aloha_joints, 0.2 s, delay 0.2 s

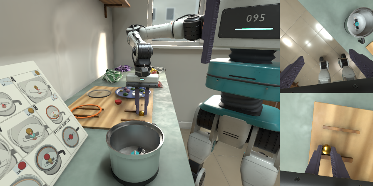R joints 67 79 -87 131 73 -78 18, 313 -319 29, 0 -1 -100, 59 -81 1, 24. L joints 109 16 -84 80 -74 104 -112, 465 45 301, 0 0 -100, 0 -100 0, 128. Torso joints 380. Base. Camera 786 82 334, -71 -62 -33, -66 75 1
[1.897, 0.274, -1.465, 1.403, -1.286, 1.808, -1.962, 1.00, 1.170, 1.378, -1.520, 2.285, 1.278, -1.367, 0.311, 0.19, 0.380, 0.000, 0.000, 0.000]

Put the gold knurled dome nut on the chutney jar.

[1.897, 0.274, -1.465, 1.403, -1.286, 1.808, -1.962, 1.00, 1.190, 1.381, -1.500, 2.295, 1.308, -1.395, 0.301, 0.00, 0.380, 0.000, 0.000, 0.000]
